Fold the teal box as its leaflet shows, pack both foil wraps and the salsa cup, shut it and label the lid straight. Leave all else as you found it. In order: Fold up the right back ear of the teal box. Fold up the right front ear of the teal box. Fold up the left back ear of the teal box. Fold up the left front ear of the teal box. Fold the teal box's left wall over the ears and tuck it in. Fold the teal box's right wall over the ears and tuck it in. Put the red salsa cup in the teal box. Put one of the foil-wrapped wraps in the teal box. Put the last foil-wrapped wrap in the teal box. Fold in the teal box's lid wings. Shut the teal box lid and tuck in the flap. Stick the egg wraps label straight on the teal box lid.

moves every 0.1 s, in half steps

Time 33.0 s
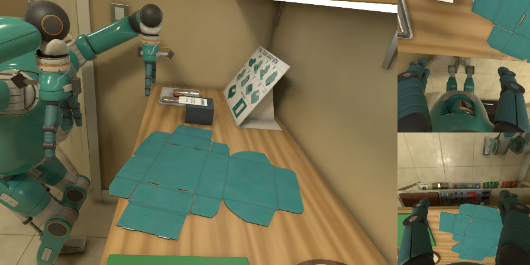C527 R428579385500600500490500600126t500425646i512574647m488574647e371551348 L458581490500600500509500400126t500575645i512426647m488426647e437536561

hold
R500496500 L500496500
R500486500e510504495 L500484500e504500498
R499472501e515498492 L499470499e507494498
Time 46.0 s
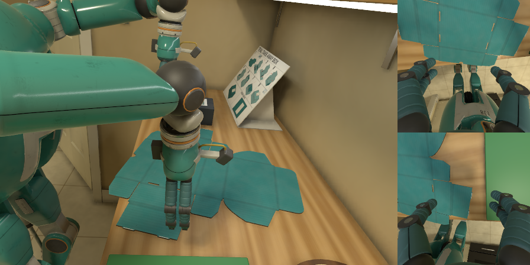C527 R497585352508597524497524403098t500441646i512556647m488556647e431523296 L478565428497600494491494401104t500561646i512441647m488441647e455513500

Rt500506500i500488500m500488500 L493582570494506503500t500501500i500501500m500501500
Rt500506500i500489498m500489498 L493582570494506503500t500498499e476556573
Rt500507500i500489494m500489494 L493580570494506503500i500499500m500499500
Rt500508500i500488488m500488488 L493580570494506503500t500487501i500509501m500509501
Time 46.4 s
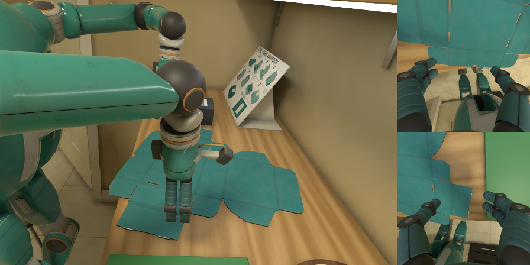C527 R497585352508597524497524403077t500448646i512541643m488541643e431523296 L476583443495599490487489402102t500560646i512441647m488441647e450525516

Rt500509499i500488486m500488486 L493580570494506503500t500498500i500501500m500501500
Rt500509495i500496493m500496493 L493582570494506503500t500493501i500506501m500506501
Rt500509491i500496494m500496494 L493582570493506502500t500505499i500496499m500496499
Rt500509488 L494578565493504502500
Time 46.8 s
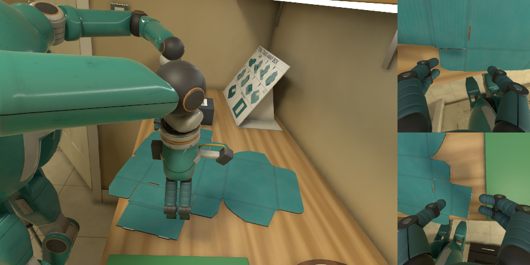C527 R497585352508597524497524403056t500460640i512533632m488533632e431523296 L475601458492598485483484403094t500556646i512445647m488445647e441534529

Rt500510489i500500499m500500499 L496560540
Rt500509498i500497499m500497499 L498542514
Rt500498502i500499500m500499500 L500532500
Rt500500498i500499499m500499499 L501528499
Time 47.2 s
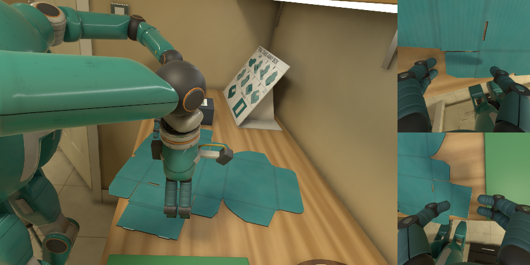C527 R497585352508597524497524403047t500466635i512530631m488530631e431523296 L474610461492598484482482403100t500559646i512442647m488442647e437538532

Rt500502497i500497499m500497499 L500518500
Rt500511494i500492497m500492497
Rt500501499i500499500m500499500
Rt500499499i500503501m500503501
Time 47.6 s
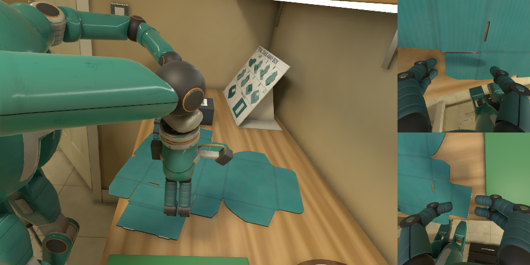C527 R497585352508597524497524403038t500471630i512526630m488526630e431523296 L474611461492599485482484403100t500559646i512443646m488442647e438539532

Rt500496499 Li500499501
Rt500498499
R501498501
hold
R501498501
Li500498501
hold
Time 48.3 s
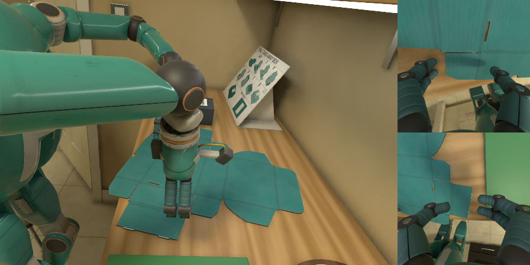C527 R497585352508597524497524403045t500468630i512531631m488531631e431523296 L474611461493599485482484403100t500559646i512443647m488442647e438539532

hold
R501500501 L500506489
L498504476
L494502468496498502500
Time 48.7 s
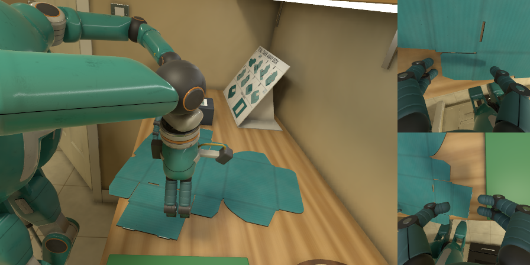C527 R497585353508597524497524403045t500468630i512531631m488531631e431523296 L474611459493599485483484403103t500559646i512436646m488442647e439539530

L493500463496496502500e515500484
L489500462496492502500i500506501
L487502461499490501500i500507501
L486502462499490501500i500508501
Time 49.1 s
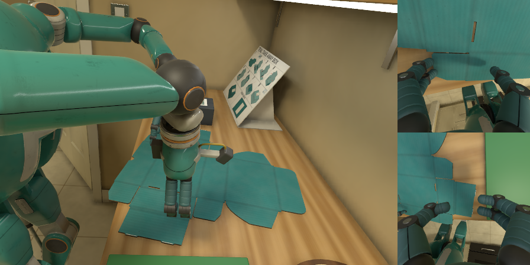C527 R497585353508597524497524403045t500468630i512531631m488531631e431523296 L472611451493599485489484402102t500559646i512438646m488442646e443540527

L486502462497490500500
L486502462497488500500i500508501
L487502464499490501500
L492502476499494501500i500507501
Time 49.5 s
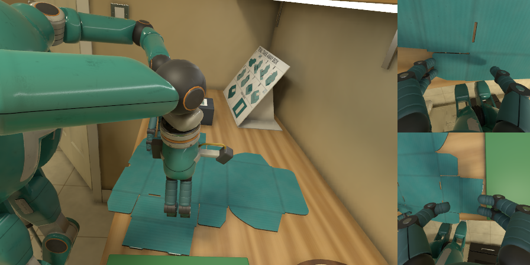C527 R497585353508597524497524403045t500468630i512531631m488531631e431523296 L469611443494599484496484401101t500560646i512441647m488442646e446541522

Li500507501
hold
hold
R525532517503500503500 L505482494499500499500
R548566533506502505500 L515466487501500496500
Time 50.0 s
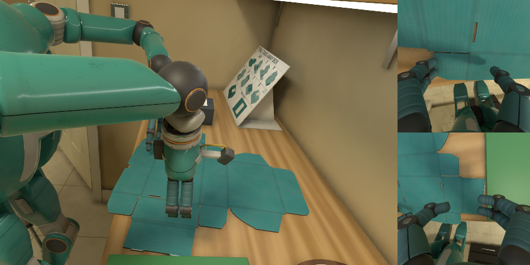C527 R499587354507597525497525403045t500468630i512531631m488531631e433524297 L470609443495599484496484401099t500560646i512446647m488442646e446541522

R558580540506502505500 L541476462507500490500i500499500
R560576539504502504500e553544557 L561494437511502483500i500496499
R555576537506502505500 L568504424513502480500i500495499
R551572536507502504500 L569506422513502480500
